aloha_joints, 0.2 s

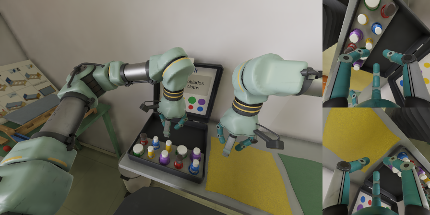R joints 112 26 -94 112 145 -111 21, 417 -92 137, 1 -6 -100, -18 98 -6, 37, tips 0 -26 147, 23 13 147, -23 14 146. L joints 99 30 -78 114 -128 131 100, 433 113 136, 7 4 -100, 46 88 7, 37, tips 0 27 147, 23 -13 147, -23 -12 146. Torso joints 245. Base. Head 20 36. Camera 108 30 476, 76 28 -59, 34 -94 0
[1.729, 0.517, -1.354, 1.993, -2.233, 2.288, 1.751, 0.26, 0.000, 0.027, 0.147, 0.023, -0.013, 0.147, -0.023, -0.012, 0.146, 1.951, 0.461, -1.644, 1.962, 2.538, -1.943, 0.365, 0.26, 0.000, -0.026, 0.147, 0.023, 0.013, 0.147, -0.023, 0.014, 0.146, 0.245, 0.000, 0.000, 0.000, 0.349, 0.629]

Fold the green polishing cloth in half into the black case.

[1.720, 0.433, -1.356, 1.916, -2.268, 2.340, 1.926, 0.26, 0.000, 0.027, 0.147, 0.023, -0.013, 0.147, -0.023, -0.013, 0.146, 1.958, 0.530, -1.671, 1.954, 2.538, -1.962, 0.374, 0.27, 0.000, -0.026, 0.147, 0.023, 0.014, 0.147, -0.023, 0.014, 0.146, 0.245, 0.000, 0.000, 0.000, 0.349, 0.629]
